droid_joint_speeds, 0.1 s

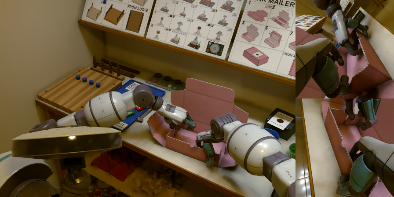R joints 136 46 -106 102 91 -54 9, 765 -128 829, -12 -13 -98, 67 72 -18, 27, tips 25 26 133, 25 93 136, 8 54 93. L joints 96 36 -52 98 82 -53 -41, 833 9 884, 41 -24 -88, -11 94 -31, 17, tips 23 -32 133, 26 -84 135, 8 -54 92. Torso joints 283. Base. Camera -223 -468 1852, 69 44 -57, 54 -84 0

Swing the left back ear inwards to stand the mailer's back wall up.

[0.04, 0.01, 0.05, -0.02, 0.05, -0.07, 0.02, 0.74, 0.000, 0.000, 0.000, 0.003, -0.051, -0.016, 0.000, 0.000, 0.000, 0.00, 0.00, 0.00, 0.01, 0.00, 0.00, 0.01, 0.84, 0.000, 0.000, 0.000, 0.000, 0.000, 0.000, 0.000, 0.000, 0.000, 0.001, -0.002, 0.002, 0.01]
